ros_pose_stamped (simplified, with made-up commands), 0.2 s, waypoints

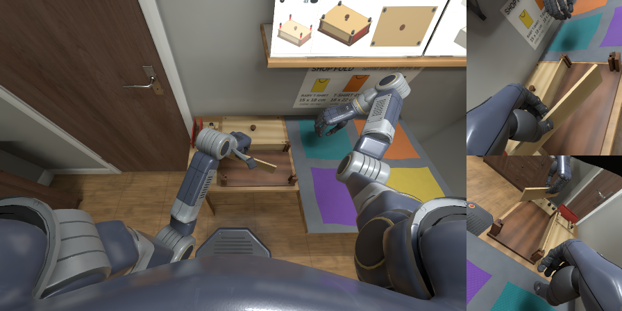R 521 -373 172, -1 1 -100, 1 100 1, 15, tips 15 32 124, 21 62 125, 3 62 125, -13 62 122, -27 64 109. L 421 -31 165, 0 -1 -100, -81 59 0, 0, tips 17 -41 124, 20 -57 126, 3 -53 124, -12 -50 121, -27 -51 109. Base. Head 0 60. Camera 100 -2 725, 50 0 -87, 0 -100 0
right_pose: {position: {x: 0.5207, y: -0.3733, z: 0.1722}, orientation: {x: -0.003, y: -1.000, z: -0.003, w: 0.003}}
right_gripper: {position: 0.0152}
right_thumb: {thumb_x: 0.0153, thumb_y: 0.0316, thumb_z: 0.1239}
right_index: {index_x: 0.0212, index_y: 0.0616, index_z: 0.1254}
right_middle: {middle_x: 0.0034, middle_y: 0.0620, middle_z: 0.1254}
right_ring: {ring_x: -0.0130, ring_y: 0.0618, ring_z: 0.1217}
right_little: {little_x: -0.0273, little_y: 0.0643, little_z: 0.1091}
left_pose: {position: {x: 0.4213, y: -0.0310, z: 0.1650}, orientation: {x: 0.453, y: -0.892, z: 0.003, w: 0.000}}
left_gripper: {position: 0.0000}
left_thumb: {thumb_x: 0.0167, thumb_y: -0.0409, thumb_z: 0.1243}
left_index: {index_x: 0.0201, index_y: -0.0566, index_z: 0.1259}
left_middle: {middle_x: 0.0029, middle_y: -0.0532, middle_z: 0.1243}
left_ring: {ring_x: -0.0122, ring_y: -0.0497, ring_z: 0.1209}
left_little: {little_x: -0.0275, little_y: -0.0513, little_z: 0.1094}
base: {forward: 0.0000, left: 0.0000, turn_left: 0.000}
head: {pan: 0.002, tilt: 1.049}

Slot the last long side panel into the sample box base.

right_pose: {position: {x: 0.5207, y: -0.3733, z: 0.1721}, orientation: {x: -0.003, y: -1.000, z: -0.003, w: 0.003}}
right_thumb: {thumb_x: 0.0155, thumb_y: 0.0321, thumb_z: 0.1243}
right_index: {index_x: 0.0212, index_y: 0.0618, index_z: 0.1255}
right_middle: {middle_x: 0.0035, middle_y: 0.0619, middle_z: 0.1255}
right_ring: {ring_x: -0.0130, ring_y: 0.0614, ring_z: 0.1217}
right_little: {little_x: -0.0272, little_y: 0.0643, little_z: 0.1091}
left_pose: {position: {x: 0.4105, y: -0.0510, z: 0.1635}, orientation: {x: 0.510, y: -0.860, z: 0.004, w: -0.004}}
left_thumb: {thumb_x: 0.0128, thumb_y: -0.0749, thumb_z: 0.1063}
left_index: {index_x: 0.0195, index_y: -0.0344, index_z: 0.1157}
left_middle: {middle_x: 0.0041, middle_y: -0.0456, middle_z: 0.1204}
left_ring: {ring_x: -0.0113, ring_y: -0.0454, ring_z: 0.1193}
left_little: {little_x: -0.0280, little_y: -0.0516, little_z: 0.1094}
base: {forward: -0.0001, left: 0.0001, turn_left: 0.001}
head: {pan: 0.000, tilt: 1.048}
